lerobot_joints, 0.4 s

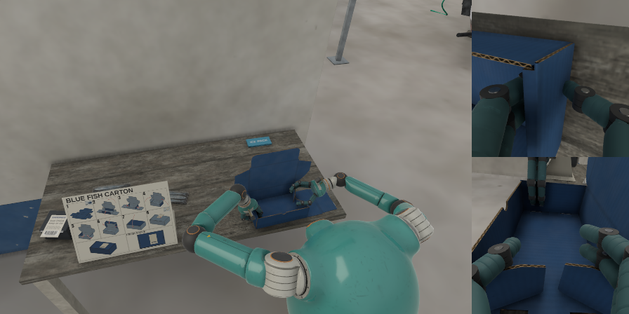R joints 35 47 -30 85 128 -58 -4, 475 -116 85, 10 96 -25, 99 -7 13, 63, tips 0 -41 146, 12 39 147, -12 40 147. L joints 68 53 -66 97 89 -63 -43, 463 102 40, -2 -40 -92, 9 91 -40, 5, tips 0 20 144, 12 -3 144, -12 -2 145. Torso joints 471. Base. Camera -284 518 1236, 67 -28 -69, -37 -93 2
{"right_j1.pos": 34.5, "right_j2.pos": 47.2, "right_j3.pos": -29.9, "right_j4.pos": 84.6, "right_j5.pos": 127.9, "right_j6.pos": -58.0, "right_j7.pos": -4.2, "right_grip.pos": 50, "right_thumb_x.pos": 0.0, "right_thumb_y.pos": -40.8, "right_thumb_z.pos": 146.0, "right_index_x.pos": 11.5, "right_index_y.pos": 38.7, "right_index_z.pos": 146.9, "right_middle_x.pos": -11.5, "right_middle_y.pos": 39.6, "right_middle_z.pos": 146.8, "left_j1.pos": 68.4, "left_j2.pos": 53.1, "left_j3.pos": -66.3, "left_j4.pos": 96.8, "left_j5.pos": 88.9, "left_j6.pos": -63.2, "left_j7.pos": -43.1, "left_grip.pos": 4, "left_thumb_x.pos": 0.0, "left_thumb_y.pos": 20.3, "left_thumb_z.pos": 143.6, "left_index_x.pos": 11.5, "left_index_y.pos": -2.5, "left_index_z.pos": 143.7, "left_middle_x.pos": -11.5, "left_middle_y.pos": -1.9, "left_middle_z.pos": 145.1, "t1.pos": 470.6, "forward.pos": 0.0, "left.pos": 0.0, "turn_left.pos": 0.0}

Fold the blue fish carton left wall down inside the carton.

{"right_j1.pos": 33.6, "right_j2.pos": 46.3, "right_j3.pos": -29.6, "right_j4.pos": 83.8, "right_j5.pos": 127.9, "right_j6.pos": -58.3, "right_j7.pos": -6.4, "right_grip.pos": 51, "right_thumb_x.pos": 0.0, "right_thumb_y.pos": -42.6, "right_thumb_z.pos": 146.0, "right_index_x.pos": 11.5, "right_index_y.pos": 39.1, "right_index_z.pos": 146.9, "right_middle_x.pos": -11.5, "right_middle_y.pos": 37.0, "right_middle_z.pos": 146.8, "left_j1.pos": 72.6, "left_j2.pos": 50.3, "left_j3.pos": -69.7, "left_j4.pos": 97.4, "left_j5.pos": 83.2, "left_j6.pos": -67.8, "left_j7.pos": -36.0, "left_grip.pos": 0, "left_thumb_x.pos": 0.0, "left_thumb_y.pos": 1.1, "left_thumb_z.pos": 135.7, "left_index_x.pos": 11.5, "left_index_y.pos": 7.4, "left_index_z.pos": 137.7, "left_middle_x.pos": -11.5, "left_middle_y.pos": 10.3, "left_middle_z.pos": 138.0, "t1.pos": 469.8, "forward.pos": 0.0, "left.pos": 0.0, "turn_left.pos": 0.0}
